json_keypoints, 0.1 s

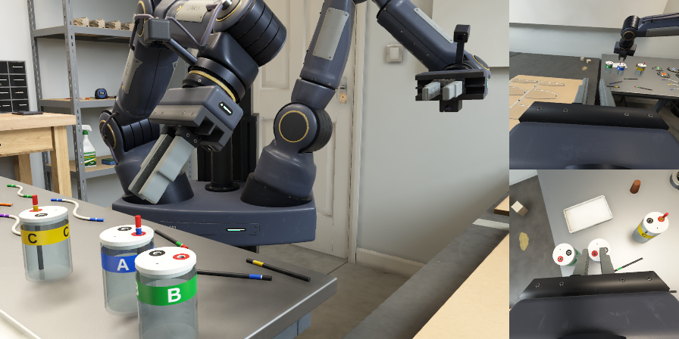R 635 23 953, 44 -46 -77, -76 -65 -4, 20. L 343 408 1043, 86 -49 -11, -50 -86 -5, 19. Camera 1102 178 1067, -98 -8 -19, -8 100 0
{"right": {"points": [581.5, 78.8, 1044.8, 649.7, 36.4, 953.4, 619.6, 10.3, 951.7]}, "left": {"points": [239.5, 467.3, 1057.2, 333.0, 390.9, 1042.5, 352.8, 425.0, 1044.3]}}

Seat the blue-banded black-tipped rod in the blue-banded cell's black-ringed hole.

{"right": {"points": [565.3, 55.1, 1068.0, 638.1, 28.5, 974.3, 609.3, 1.7, 968.0]}, "left": {"points": [260.0, 461.4, 1067.9, 344.6, 376.8, 1046.2, 367.9, 408.6, 1048.8]}}
